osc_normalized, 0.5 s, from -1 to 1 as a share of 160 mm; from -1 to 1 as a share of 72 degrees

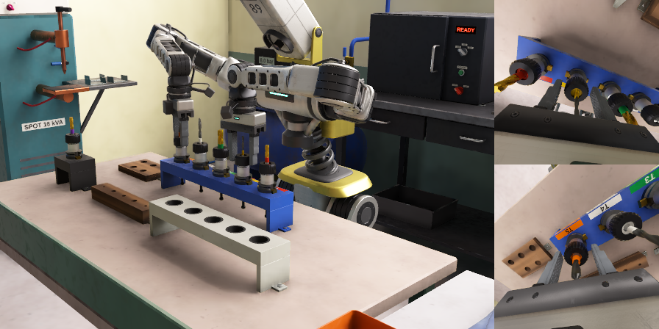R 324 -176 150, 0 0 -100, 29 96 0, 54. L 310 87 150, 0 0 -100, 19 -98 0, 54. Base. Camera 1236 1234 561, -61 -74 -28, -77 63 0

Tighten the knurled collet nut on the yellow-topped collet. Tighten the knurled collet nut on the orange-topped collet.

[0.000, 0.000, 0.002, -0.001, 0.000, 0.769, 0.01, 0.002, -0.001, -0.002, 0.005, -0.003, 0.778, 0.01, 0.000, 0.000, 0.000]
